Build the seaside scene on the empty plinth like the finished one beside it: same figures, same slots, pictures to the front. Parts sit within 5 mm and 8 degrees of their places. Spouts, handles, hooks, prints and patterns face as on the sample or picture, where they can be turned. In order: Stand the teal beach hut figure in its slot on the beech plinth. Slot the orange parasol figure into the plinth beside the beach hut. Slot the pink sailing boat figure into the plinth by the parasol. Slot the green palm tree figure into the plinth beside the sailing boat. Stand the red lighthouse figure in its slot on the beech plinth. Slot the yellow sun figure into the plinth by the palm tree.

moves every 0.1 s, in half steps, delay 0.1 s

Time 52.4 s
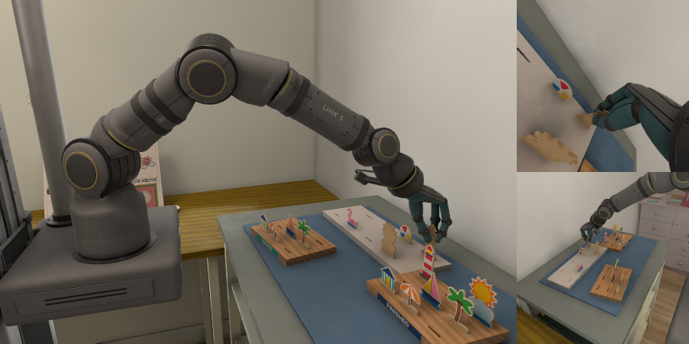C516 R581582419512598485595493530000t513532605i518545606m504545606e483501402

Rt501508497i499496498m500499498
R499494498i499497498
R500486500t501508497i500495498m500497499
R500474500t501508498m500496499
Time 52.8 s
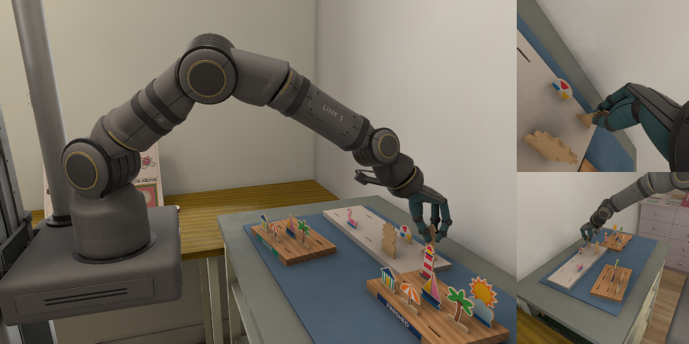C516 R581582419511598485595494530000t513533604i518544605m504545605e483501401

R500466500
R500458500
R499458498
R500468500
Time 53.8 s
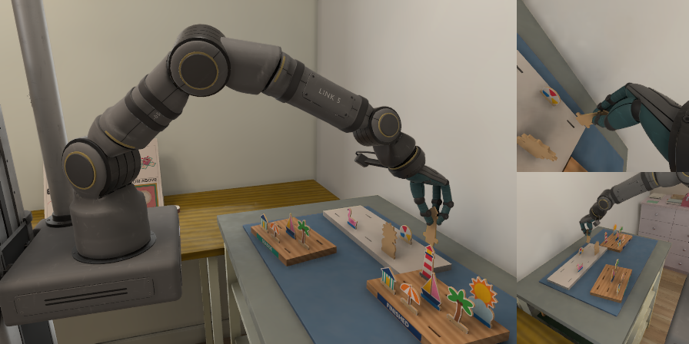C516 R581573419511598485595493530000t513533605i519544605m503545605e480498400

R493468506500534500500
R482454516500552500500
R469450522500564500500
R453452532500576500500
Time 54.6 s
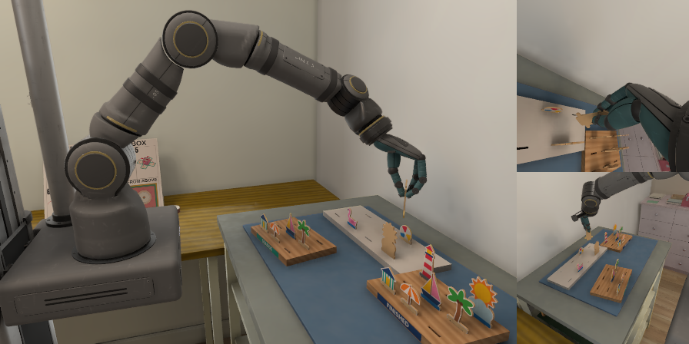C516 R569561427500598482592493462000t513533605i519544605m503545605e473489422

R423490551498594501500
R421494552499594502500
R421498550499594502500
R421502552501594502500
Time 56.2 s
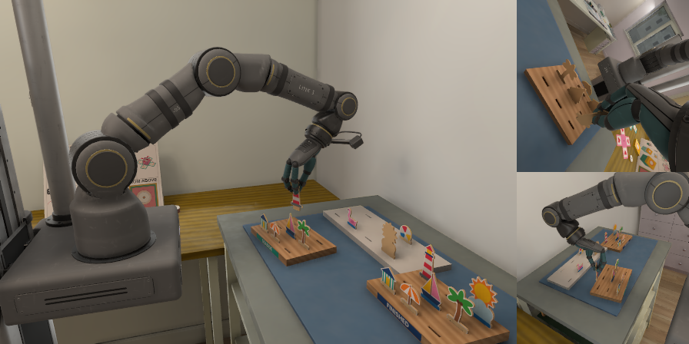C516 R520571459485598510419493442000t513533605i519544605m503545605e479503440

R496542501501522502500
R499528498
R499512498
hold
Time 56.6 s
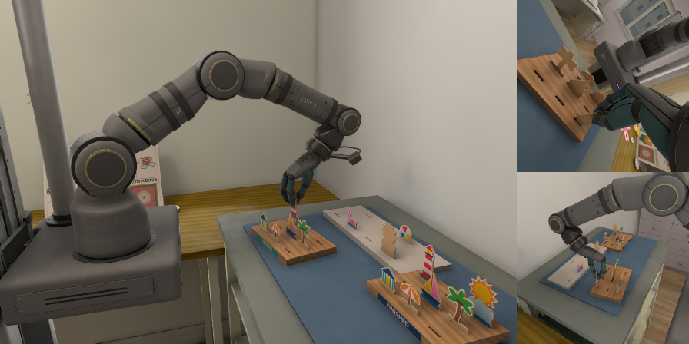C516 R519578460485598512412492454000t513533605i519544605m503545605e481505439

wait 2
R502500499502500499500
R502500499502502499500
R504500499504504501500
R501502498
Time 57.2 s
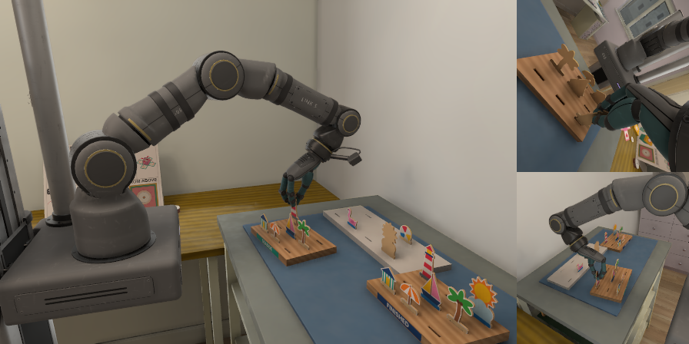C516 R519578460486598513412493454000t513533605i519544605m503545605e481505439

R499506496
R495508497
R495508497
R498508499
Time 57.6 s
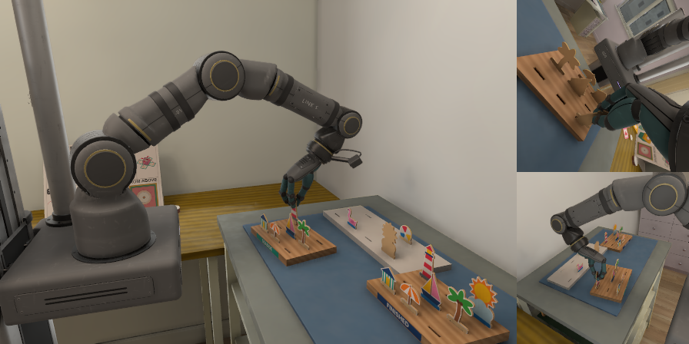C516 R519579460485598514411493455000t513533605i519544605m503545605e482505438

R502508499
R502508499
R502508499
hold
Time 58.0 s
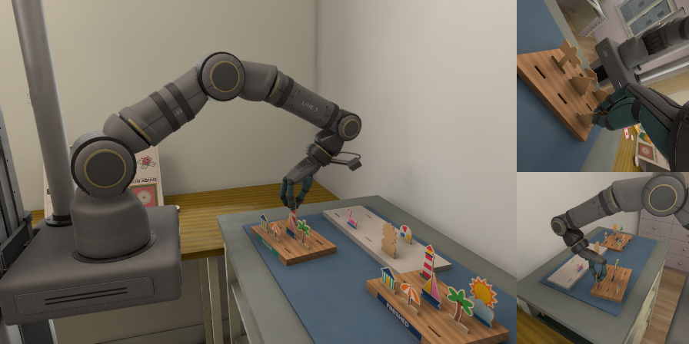C516 R519580460485598514411493455000t513533605i519544605m503545605e482506439

hold
hold
R499500498t500506498i499496499m500497499
Rt500502500i500499500m500499500
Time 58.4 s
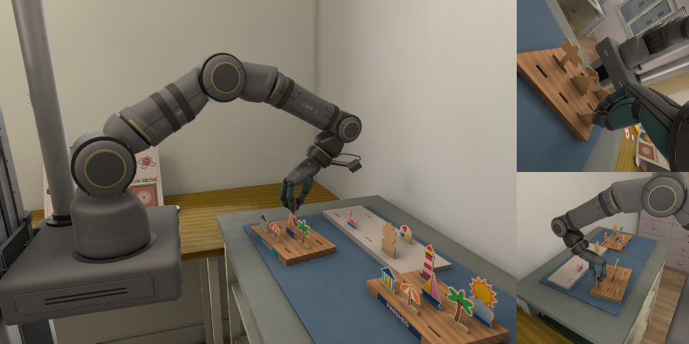C516 R519581460485598514411493455000t513533605i519544605m503545605e482506439

Rt500499500i500501500m500501500
Rt500499500i500501500
Rt500498500i500502500m500502500
Rt500498500i500503500m500503500
Rt500494500i500506500m500506500
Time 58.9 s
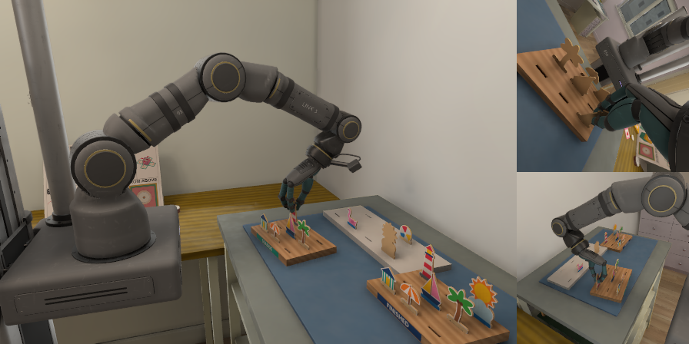C516 R519581460485598514411493455002t513531605i518546606m503546606e482506439

Rm500506500
hold
hold
Ri499501500
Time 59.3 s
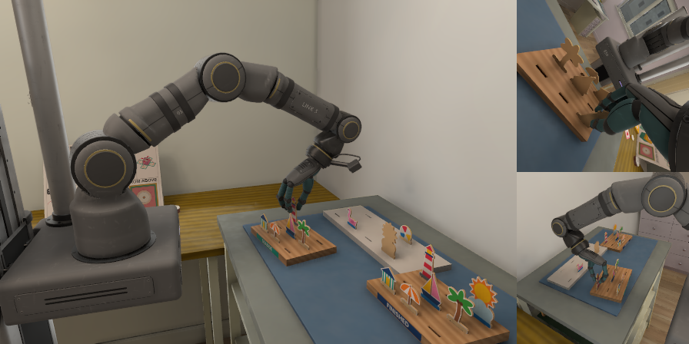C516 R519581460485598514411493455013t513526605i518552606m503552606e482506439

hold
R500494500
R500476500
R501454498500496500500
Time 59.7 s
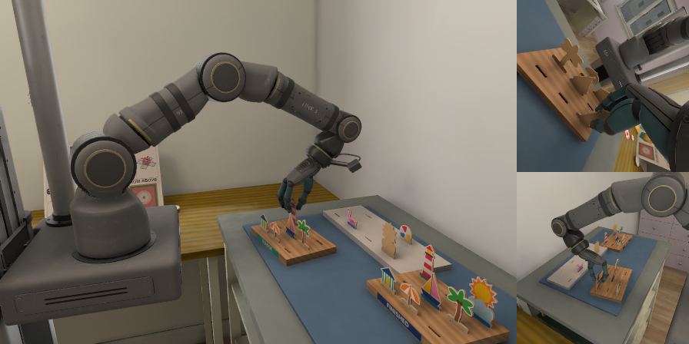C516 R519581460485598514411493455014t513526605i518552606m503553606e482506439

R503446497498484499500
R505452496496468499500
R509458493495452497500
R515460487494442495500
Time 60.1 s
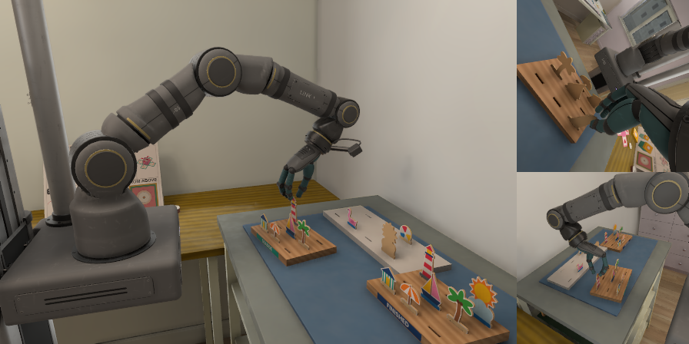C516 R519572459484598511417493445014t513526605i517552606m503553606e480503439

R525458478494432493500
R535460471493424491500
R542466465493418491500
R545472460495414491500
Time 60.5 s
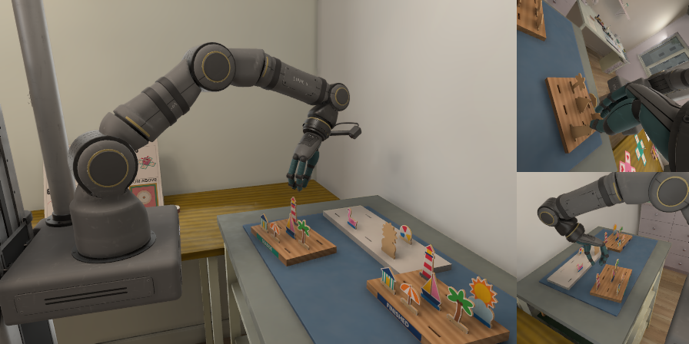C516 R524566455486599502445493416014t513526605i517552606m503553606e477501441

R548478457495414491500
R550484456497414488500
R550488456499414488500
R549492455501414487500
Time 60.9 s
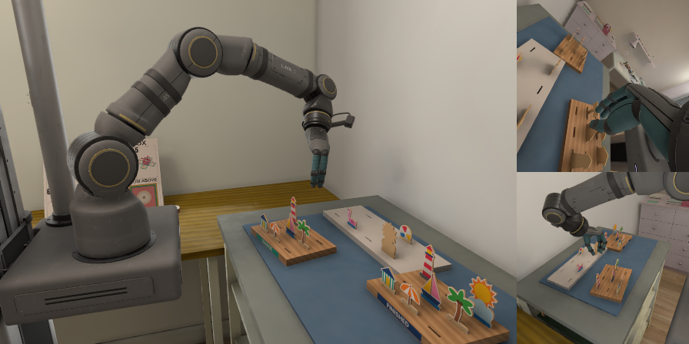C516 R532562448493600494493493400014t513526605i517552606m503553606e471494440

R549492453503414489500
R549496453503414489500
R549498453505414490500
R551500452505414490500
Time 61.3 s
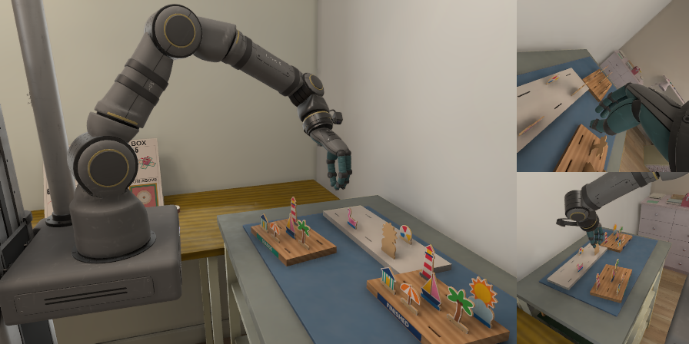C516 R541561440503600494543493410014t513526605i517552606m503553606e463485433

R551500452508414491500
R551502452508414491500
R551508452511414495500
R549512453511416495500
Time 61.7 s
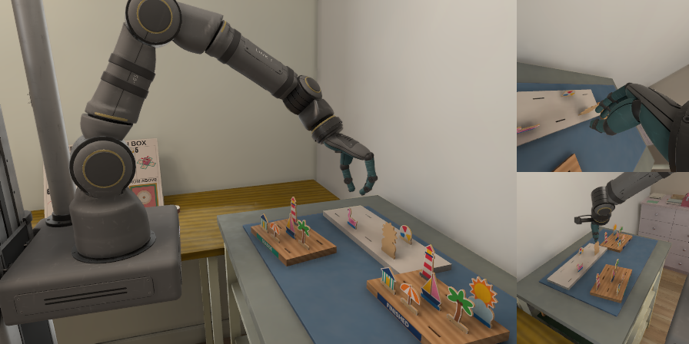C516 R551562432509600502586494449014t513526605i517552606m503553606e457479423

R547516455512420497500
R544518458510426497500
R541522461510432497500
R536526467510436497500
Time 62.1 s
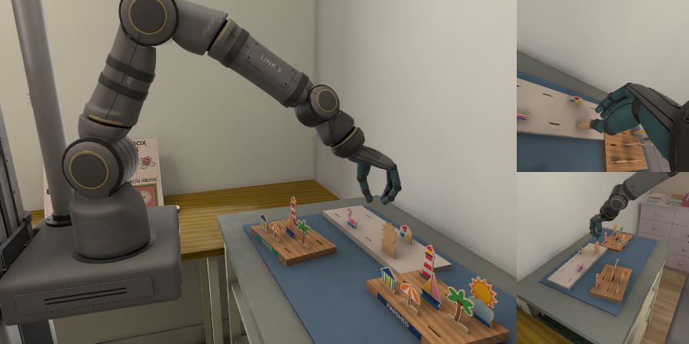C516 R558565426506599510599495488014t513526605i517552606m503553606e460480414

R530528475512442499500
R522528483512448499500
R514522490510460499500
R507512494
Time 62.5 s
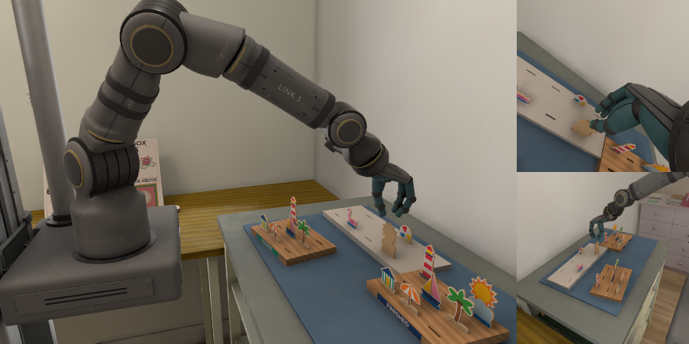C516 R562570422502599516597494522014t513526605i517552606m503553606e468489392

hold
hold
hold
hold
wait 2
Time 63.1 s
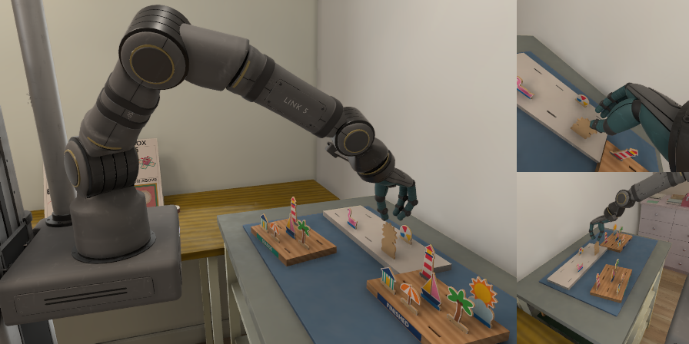C516 R563571422502598518596493528014t513526605i517552606m503553606e469493385

R499500502
hold
hold
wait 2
R502518499
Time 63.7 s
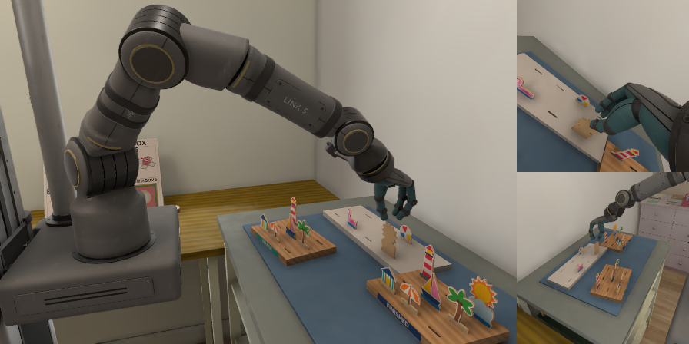C516 R562571422502598518596493528014t513526605i517552606m503553606e469493385

R502536499t500505500i500496500m500496500
R502544499t500507500i500494500m500494500
R499536498i500494500
R500522500t500507499i500493499m500494499
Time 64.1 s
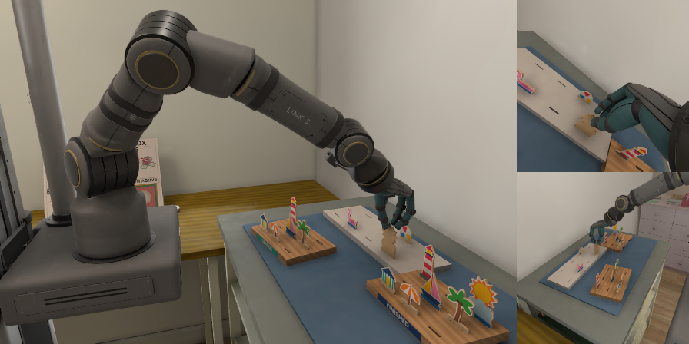C516 R563576422502598518596493528006t513530605i517549606m503549606e471495385

hold
Rt500506498
Rt501508497i500496498m500498499
hold
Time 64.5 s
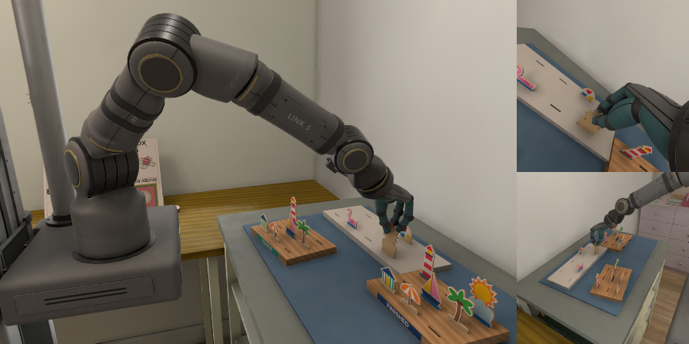C516 R563578422502598518596493528000t513533605i518545606m503545606e472496385

Ri500495498m500497499
R500494500
R500486500
R500476500
R500466500
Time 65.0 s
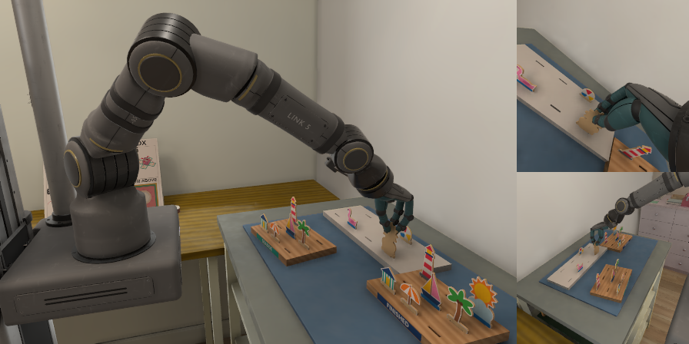C516 R562578422502598518596493528000t513534604i518545605m503545606e471496385

R500460500
R500458500
R500470500
R499484498
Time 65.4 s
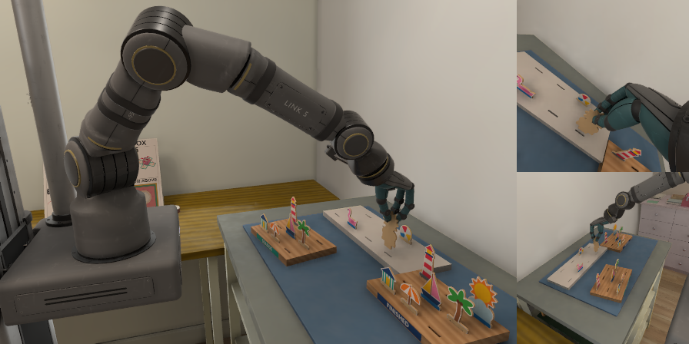C516 R562571422502598518596493528000t513534604i518545605m503545606e469493385

hold
hold
hold
R495500504500514500500
R488502508500530500500
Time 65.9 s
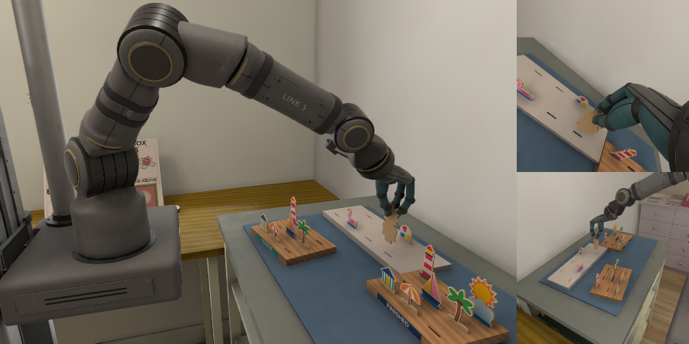C516 R562569422502598518596493528000t513534604i518545605m503545606e468493386

R482502509500548500500
R477502509500556500500
R479498508499556498500
R481496507499550498500
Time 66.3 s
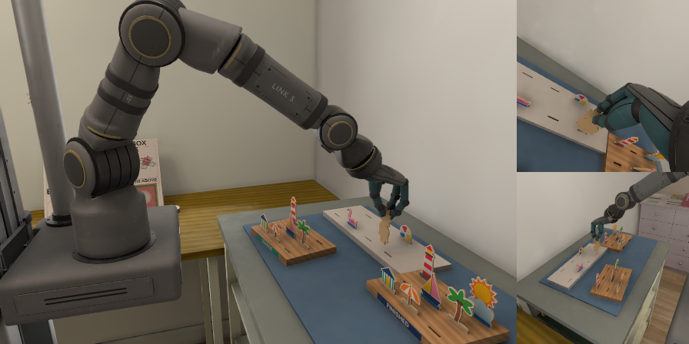C516 R560570423505598518600494505000t513534604i518545605m503545606e466485398

R483494507499546498500
R483496505500546500500
R481496506498548501500
R481498507498550499500e475508601
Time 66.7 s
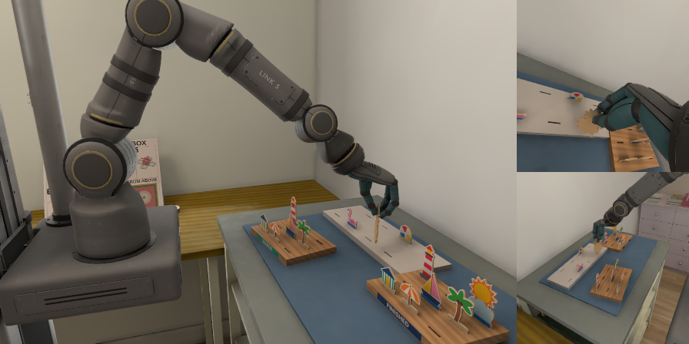C516 R557570424511598516597493476000t513534604i518545605m503545606e462481418

R481498507498552499500e475514595
R479498508498562499500e476522596
R474498512498574499500m501497498e476530598
R471498515496584499500
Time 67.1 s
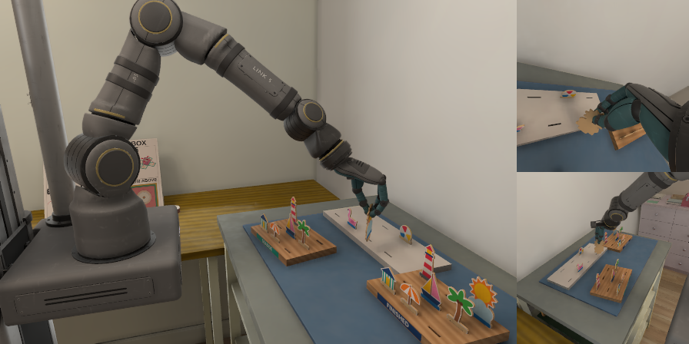C516 R553570425515598511585493447000t513534604i518545605m503545606e457483434

R470498517496588499500
R467500516498588501500
R467502516498586501500
R467502514498586501500
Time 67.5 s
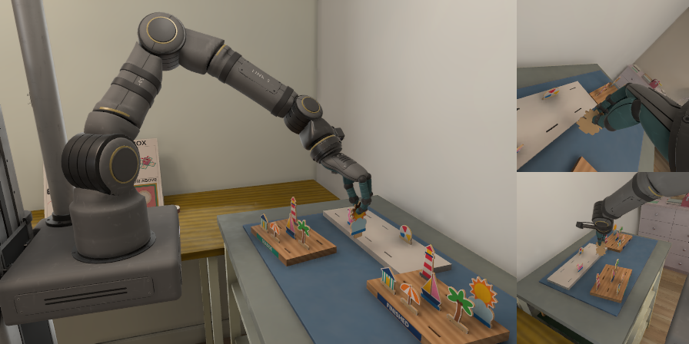C516 R547569428519598500542491410000t513534604i518545605m504545605e455491451

R469504515498586501500
R469504515499586502500
R470502513499586502500
R470502513499586502500
